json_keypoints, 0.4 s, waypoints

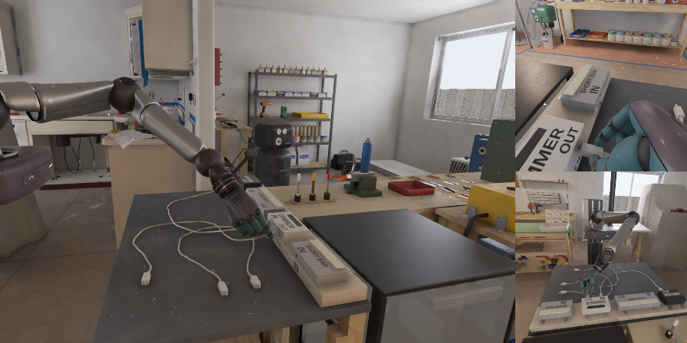R 682 -114 50, 59 -2 -81, -3 -100 1, 2, tips 14 34 124, 16 57 126, 6 45 63, -10 43 56, -22 42 51. Base. Camera 449 -810 394, 27 93 -25, 96 -27 3
{"arm": {"points": [611.9, -111.1, 147.3, 682.6, -103.1, 50.0, 681.9, -125.0, 50.2], "thumb": [13.5, 33.9, 123.9], "index": [15.9, 56.8, 125.6], "middle": [6.3, 44.8, 62.7], "ring": [-10.1, 43.2, 55.8], "little": [-21.7, 41.6, 50.9]}, "base": [0.0, 0.0, 0.000]}

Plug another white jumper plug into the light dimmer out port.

{"arm": {"points": [620.2, -107.4, 147.3, 691.6, -100.0, 50.6, 691.0, -120.0, 50.7], "thumb": [19.2, 52.3, 117.5], "index": [18.9, 37.2, 117.5], "middle": [6.2, 44.9, 63.1], "ring": [-10.2, 43.5, 55.5], "little": [-21.2, 41.2, 51.1]}, "base": [0.1, 0.0, 0.000]}
